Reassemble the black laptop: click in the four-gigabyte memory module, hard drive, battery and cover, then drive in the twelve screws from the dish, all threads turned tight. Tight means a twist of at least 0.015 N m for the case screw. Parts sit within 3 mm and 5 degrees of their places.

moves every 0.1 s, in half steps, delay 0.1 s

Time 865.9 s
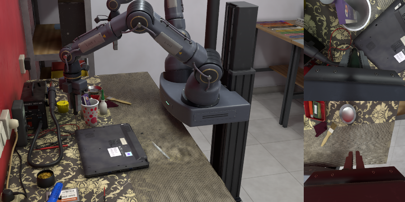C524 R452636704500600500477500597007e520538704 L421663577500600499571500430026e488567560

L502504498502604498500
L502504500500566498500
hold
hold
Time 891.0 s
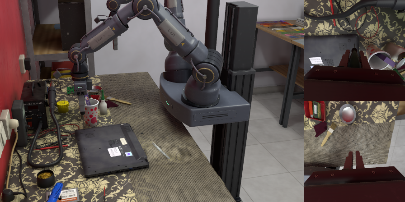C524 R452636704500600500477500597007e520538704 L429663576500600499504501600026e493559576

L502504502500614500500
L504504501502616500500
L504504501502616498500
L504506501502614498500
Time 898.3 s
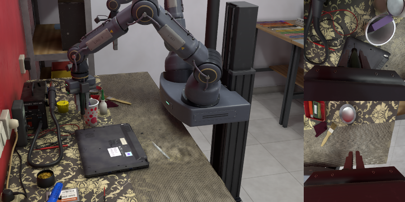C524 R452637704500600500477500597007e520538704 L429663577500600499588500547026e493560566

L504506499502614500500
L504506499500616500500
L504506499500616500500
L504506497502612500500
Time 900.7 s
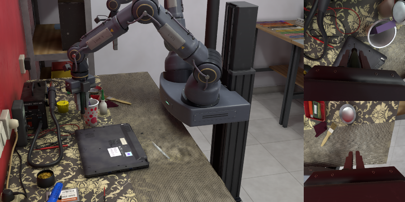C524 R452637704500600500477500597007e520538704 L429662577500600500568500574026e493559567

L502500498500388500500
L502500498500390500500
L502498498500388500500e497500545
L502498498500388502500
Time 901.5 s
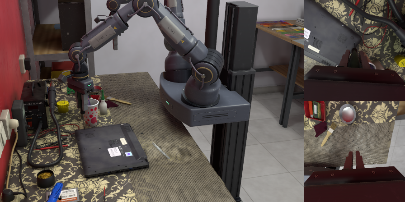C524 R452637704500600500477500597007e520538704 L429662576500600500414500551026e493559586

L504498499500390500500
L504498499500390500500
L504500499500388500500
L504500499500390500500
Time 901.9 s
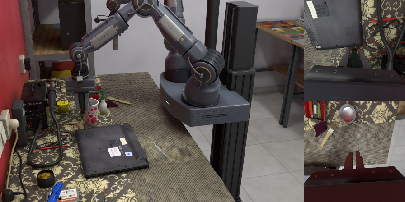C524 R452637704500600500477500597007e520538704 L429662576500600500405500470026e492561594

L504498499500392500500
L504498499500390500500e497522545
L502498500498390502500
L502500502498396500500
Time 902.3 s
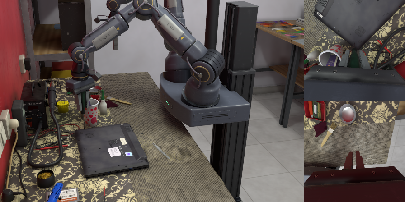C524 R452637704500600500477500597007e520538704 L429662576500600500456500410026e492565604

L502502500500434500500
L502506498500476500500
L502506498
L502506500500508500500
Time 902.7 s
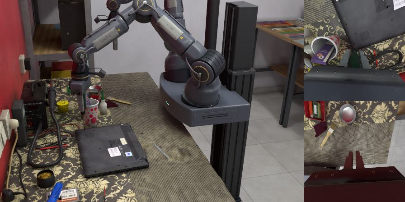C524 R452636704500600500477500597007e520538704 L429663576500600499485500401026e491567606

L504504499500546500500
L504504497502588500500
L502504498502608500500
L502504498502614500500
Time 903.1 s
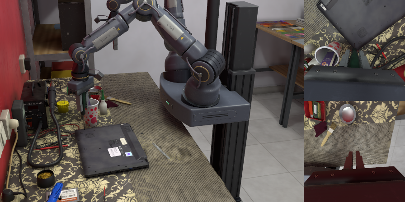C524 R452637704500600500477500597007e520538704 L429663576500600499436499423026e492564601

L502504498502612500500
L502504498502612500500
L502504500502614500500
L502504500500616500500
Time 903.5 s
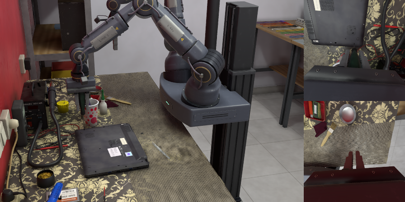C524 R452637704500600500477500597007e520538704 L429663576500600500400500495026e492561592

L502504500500614500500e496496464
L502504500502614500500
L502504500502612498500
L502504500500614500500
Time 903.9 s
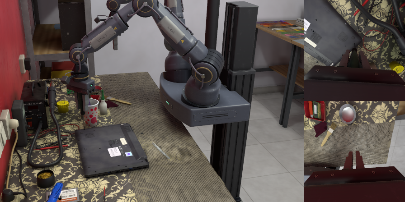C524 R452637704500600500477500597007e520538704 L429663576500600500428500570026e492559584

L502504500500616500500
L502504500502614500500
L502504500502616498500
L502504502500612500500
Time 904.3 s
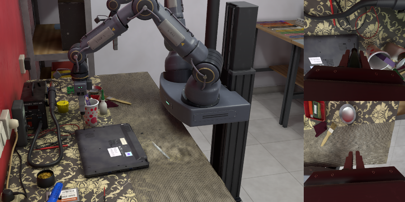C524 R452637704500600500477500597007e520538704 L428663576500600500505500600026e492559575

L504504501500612500500
L504504499502614500500
L504504499502614500500
L504506499502614500500
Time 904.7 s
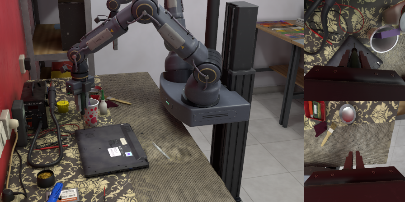C524 R452637704500600500477500597007e520538704 L429663577500600500577500564026e493560567

L504506499500614500500e497510470
L504506499500616500500
L504506499500616500500
L504506499502616500500
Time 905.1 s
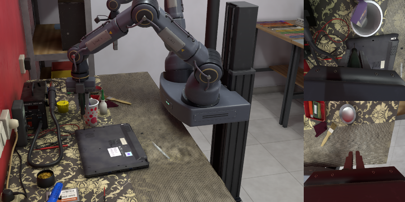C524 R452637704500600500477500597007e520538704 L429663577500600499599500486026e493562560

L504506497502612500500
L504506497500612500500
L504506499500612500500
L504506497500608500500
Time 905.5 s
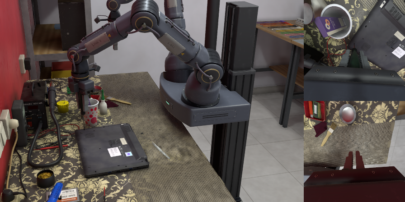C524 R452637704500600500477500597007e520538704 L429663577500600499557500418026e492565553

L504504497502568500500
L502504498502524500500
L502504500500506500500
hold
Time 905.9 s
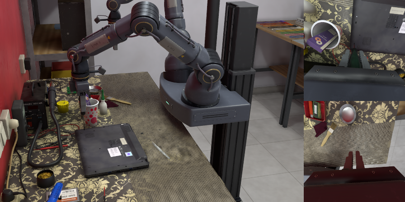C524 R452636704500600500477500597007e520538704 L429663576500600500530500405026e492566550

hold
L502498500
L502494500500494500500
L502492500500456500500
L502494500500412500500
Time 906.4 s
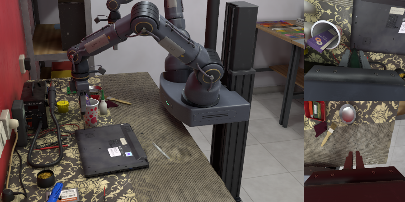C524 R452637704500600500477500597007e520538704 L429663576500600500536500407026e493565551

L500496502500392500500
L500498500500390500500
L500498500500388502500
L502498500500390502500
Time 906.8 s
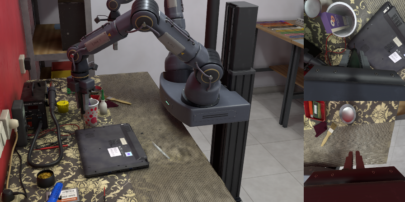C524 R452636704500600500477500597007e520538704 L429662577500600500591500459026e493562557

L502498500500388500500
L500498500500388500500e497490541
L500498500500390500500
L500498500500388500500
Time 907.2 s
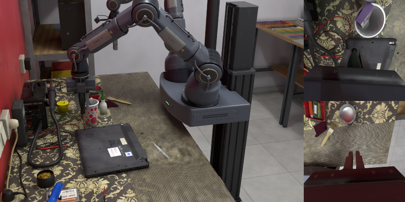C524 R452636704500600500477500597007e520538704 L429662577500600500592500540026e493559565

L502500498500390500500
L502498498500388500500
L502498498500386500500
L502498498500390500500
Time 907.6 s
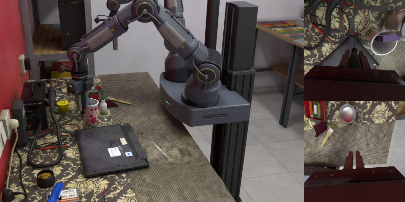C524 R452637704500600500477500597007e520538704 L429662577500600500541500591026e493559571

L502500498500390500500
L502498498500390500500
L502498498500388500500
L504498497500390500500e499504545
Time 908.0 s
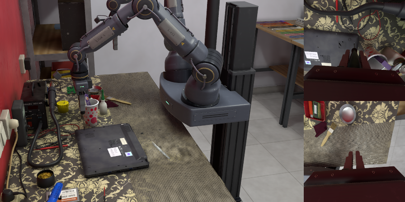C524 R452637704500600500477500597007e520538704 L429662576500600500451500587026e493558580

L504498499500392500500
L504498499500392500500
L504500499498388500500
L504500497498388500500
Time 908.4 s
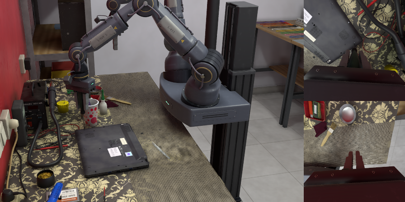C524 R452637704500600500477500597007e520538704 L429662576500600500406500533026e493559588

L504498499500388502500
L504498499500390502500
L504498499500388500500
L502500500500390500500
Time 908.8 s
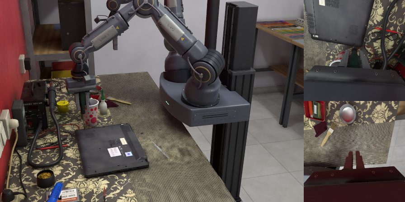C524 R452636704500600500477500597007e520538704 L429662576500600500418500443026e492562598

L502500500500388500500
L504500499500396500500
L502502500500434500500
L502504500500478500500
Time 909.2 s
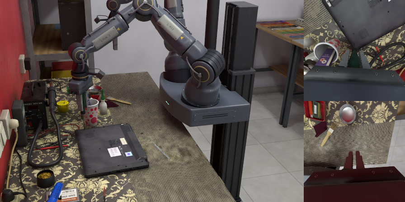C524 R452637704500600500477500597007e520538704 L429662576500600500481500402026e492566605

L502506500
L504506497500508500500
L504504497500546500500e498498490
L504504497500588500500
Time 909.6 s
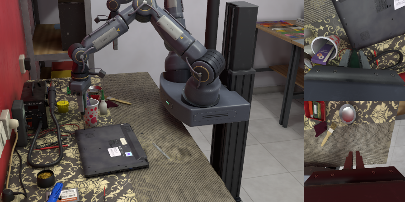C524 R452637704500600500477500597007e520538704 L429663576500600500479500402026e491566604

L502504498500608500500
L502504498500614500500
L502504498502612500500
L502504498502616500500
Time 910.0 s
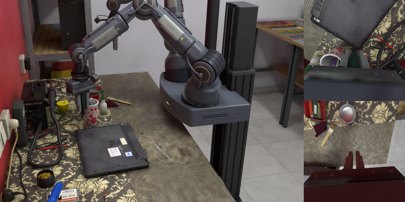C524 R452637704500600500477500597007e520538704 L429663576500600499416500445026e492562596

L502504498502616500500
L502504498500614500500
L500506500500612500500
L500506500502614500500
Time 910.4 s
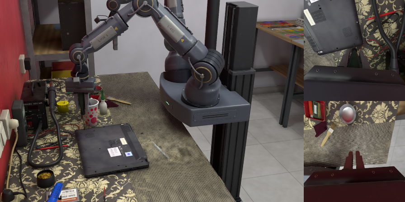C524 R452637704500600500477500597007e520538704 L429663576500600499403500526026e492560587

L502506500502614500500e498498462
L502506500502612500500
L502506500502612500500
L502506502502616500500
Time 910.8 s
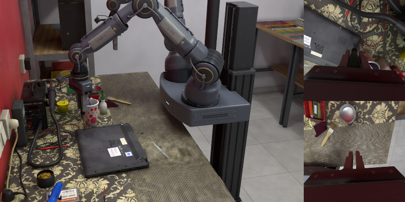C524 R452637704500600500477500597007e520538704 L429663576500600499445501583026e492559581

L502506502502616500500
L502506502502614500500
L504506501502612500500
L504506501502612500500
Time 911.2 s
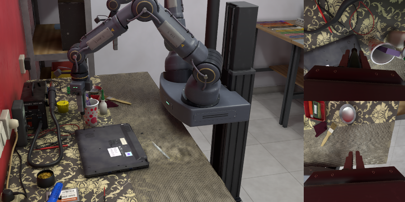C524 R452637704500600500477500597007e520538704 L428663576500600499535501594026e492559571

L504506501502614500500
L504506501502614500500
L504506499502614500500
L504506499502616500500
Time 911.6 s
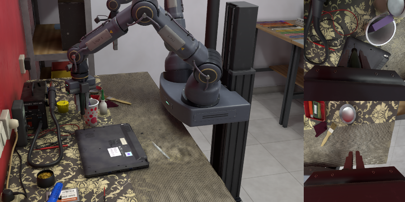C524 R452637704500600500477500597007e520538704 L429663577500600499593500538026e492561562

L504506499500614500500
L506506499500616500500
L506506499500616500500e497514472
L504506497502614500500
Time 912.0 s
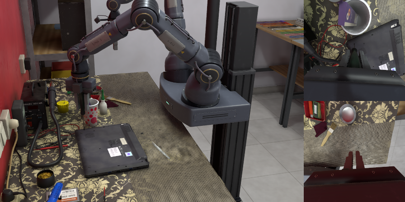C524 R452637704500600500477500597007e520538704 L429663577500600499590500456026e493563556

L504506497502612498500
L504506497500604498500
L504506497500568500500
hold
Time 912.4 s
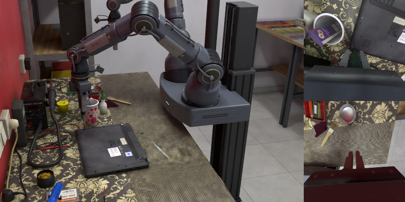C524 R452637704500600500477500597007e520538704 L429663576500600499535500406026e492566550

hold
hold
L502498500
L502494500500494500500
L502492500500456500500
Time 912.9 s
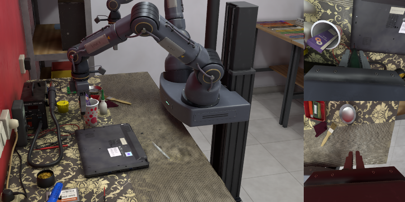C524 R452637704500600500477500597007e520538704 L429663576500600500531500405026e493566550

L502494500500414500500
L500496502500396500500
L500498500500390500500
L500498500500390502500
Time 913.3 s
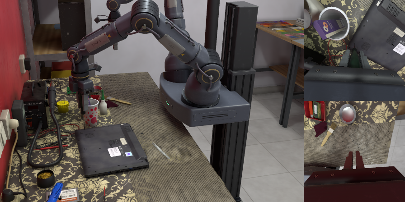C524 R452636704500600500477500597007e520538704 L429662577500600500581500441026e493563556

L502498500498392502500
L502498500498390500500
L500498500500392500500
L500498500500390500500
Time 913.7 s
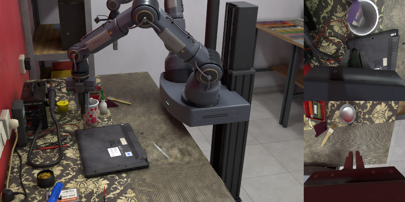C524 R452636704500600500477500597007e520538704 L429662577500600499598500518026e493561562

L502498498500388500500e498492539
L502498498500392500500
L500498498500392500500
L502500498500392500500
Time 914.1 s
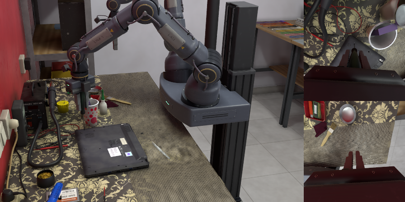C524 R452636704500600500477500597007e520538704 L429662577500600500562500579026e493559568

L502500498500390502500
L502498498500390502500
L502498500500390500500
L504498499500390500500
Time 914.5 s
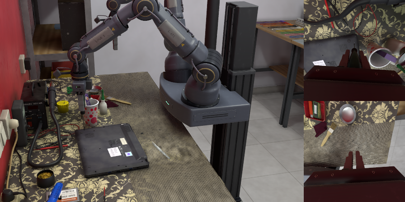C524 R452636704500600500477500597007e520538704 L429662576500600500475500597026e493558578

L504498497500392500500
L504498497500388500500
L502500498500396500500e497506543
L502502500500436502500
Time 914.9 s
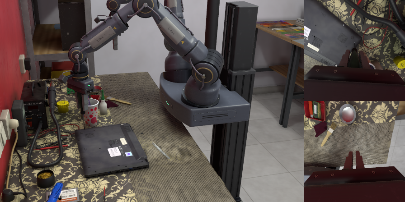C524 R452636704500600500477500597007e520538704 L429662576500600500413500548026e492559586

L502506500500476500500
L504510497
L502510498500508500500
L502510500500546500500
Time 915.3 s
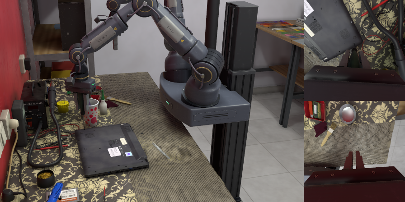C524 R452636704500600500477500597007e520538704 L429663576500600500405500531026e492560587

L502510500500588500500
L502510500500608500500
L502510500502610500500
L502510500502614500500
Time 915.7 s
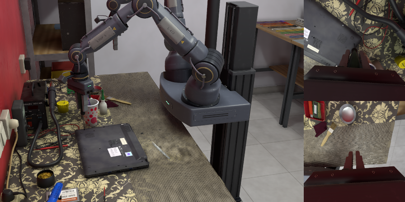C524 R452637704500600500477500597007e519538704 L429663576500600499432501574026e492559582

L502510500502612502500
L504510499502610502500
L504510499500614500500
L504510501500612500500
